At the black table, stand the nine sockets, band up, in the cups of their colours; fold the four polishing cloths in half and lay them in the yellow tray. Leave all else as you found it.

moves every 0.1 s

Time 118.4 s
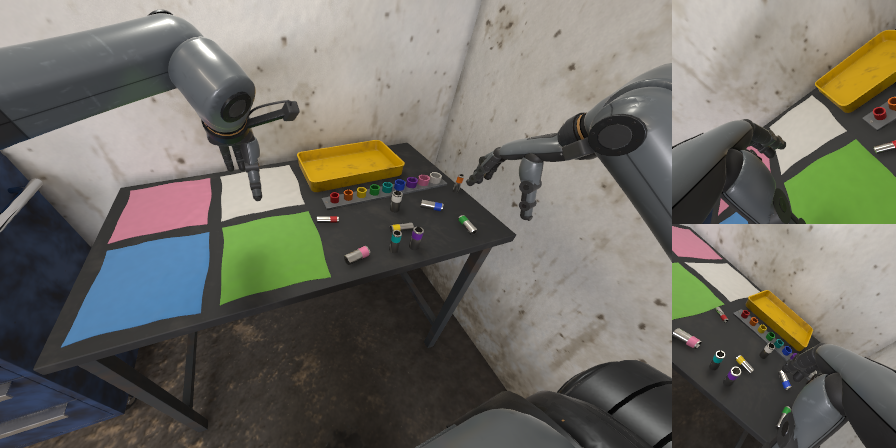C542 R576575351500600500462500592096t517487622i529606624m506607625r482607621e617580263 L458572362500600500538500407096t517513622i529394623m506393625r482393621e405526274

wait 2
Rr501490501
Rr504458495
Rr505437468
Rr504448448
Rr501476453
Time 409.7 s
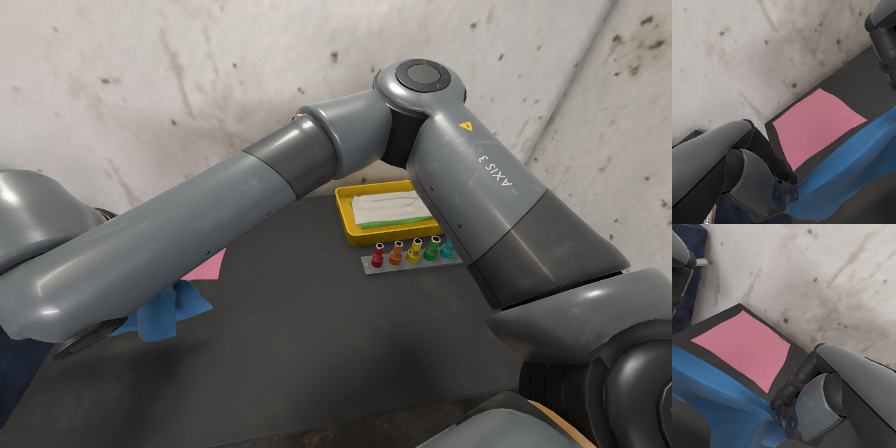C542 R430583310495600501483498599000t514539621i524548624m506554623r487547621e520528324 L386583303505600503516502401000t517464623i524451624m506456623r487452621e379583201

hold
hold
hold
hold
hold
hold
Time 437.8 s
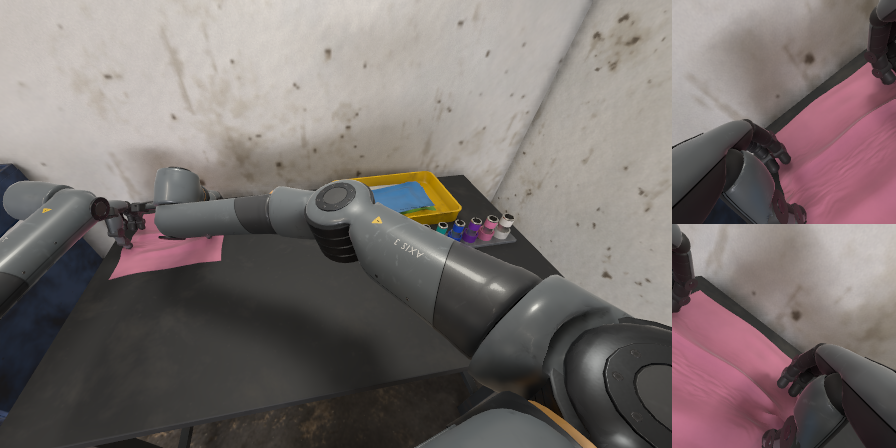C542 R414622380499600503483496598050t516513623i527580625m506580625r484581621e502561317 L368621372500600503518503402050t517486624i527420624m506420624r484420621e389574259

L501502500
R500501500
R500501500 L500501499
R500501500 L499501499
R500501500
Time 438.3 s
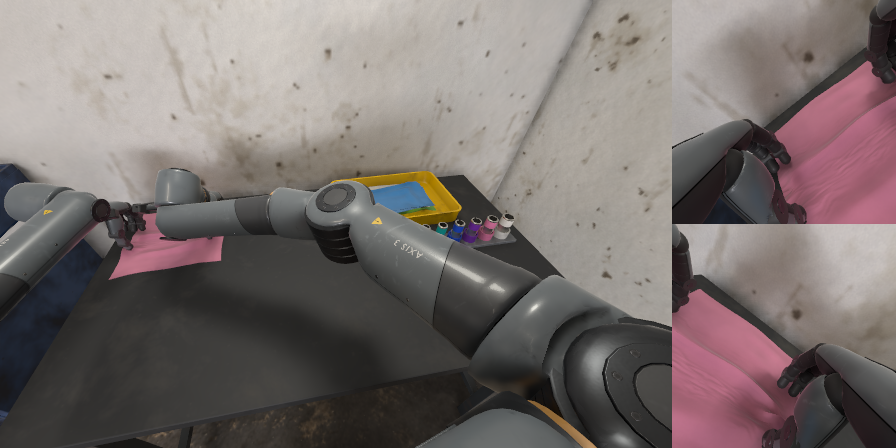C542 R414622380499600503483496598050t516513623i527580625m506580625r484581621e502561317 L368622372500600503518503402050t517486624i527420624m506420624r484420621e389575258

hold
L501500500
hold
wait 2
R500501500 L500501500
R500505501 L501505500
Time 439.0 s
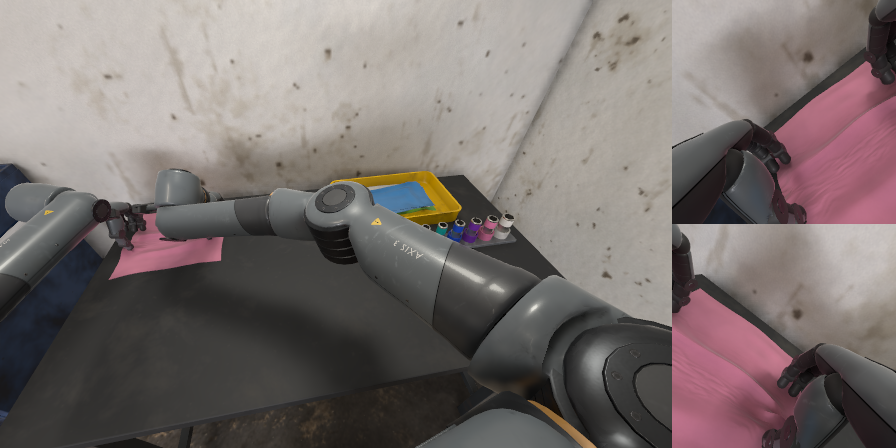C542 R414623380499600503483496598050t516513623i527580625m506580625r484581621e502562317 L368622372500600503518503402050t517486624i527420624m506420624r484420621e389575259

R500507501 L501506500
R500506500 L500505501
R500504500 L500503501
R500503500 L501504500
R500505500t501500501
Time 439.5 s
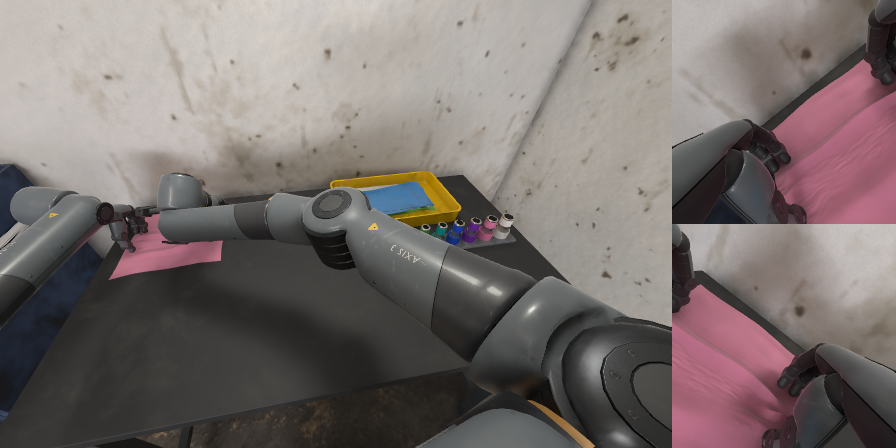C542 R414625381499600504483496598050t516513623i527580625m506580625r484581621e501563316 L368624372500600503518503402050t516487624i527420624m506420624r484420621e389576259

hold
R500506500 Lt501500499
L500505501
R500506500
Lt501500500
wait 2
R499505500500500500500 Lt502500501
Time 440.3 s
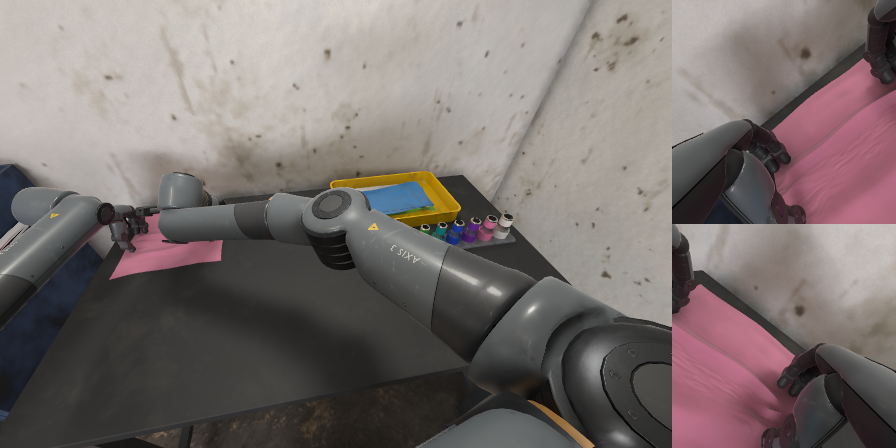C542 R414625381499600503483497598049t517514624i527580625m506580625r484581621e501563316 L368624372500600503518502402050t516487623i527420624m506420624r484420621e389576260

R499505500499500500500t500499500 L500505501499500500500
R499505500499500499500
hold
R500505500
hold
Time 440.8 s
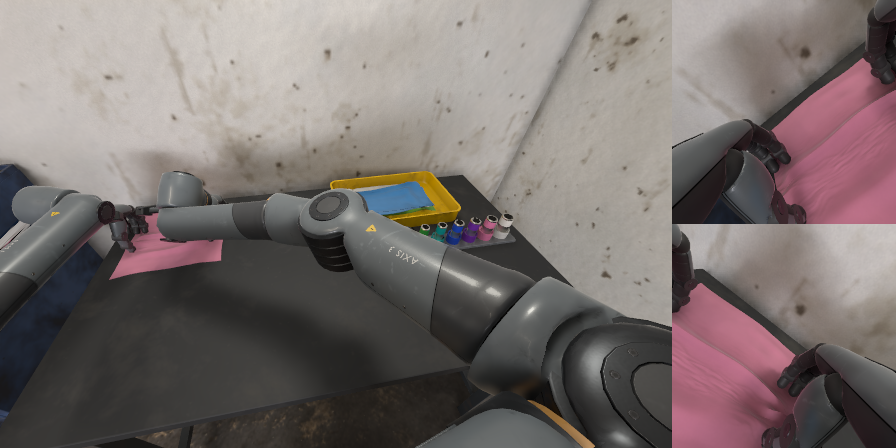C542 R414625381499600502483498599049t517514624i527580625m506580625r484581621e500563316 L368624373500600502518501402050t516487624i527420624m506420624r484420621e389576260

hold
Rt500504500i500495500m500495500r500495500 L500505500499500499500t501495500i500505500m500504500r500505500
R500505500499500500500t500505500
Ri500495500r500495500 L500505501t500495500m500505500r500505500
Rt500505500i500495500m500499500r500495500 Li500505500m500505500r500505500
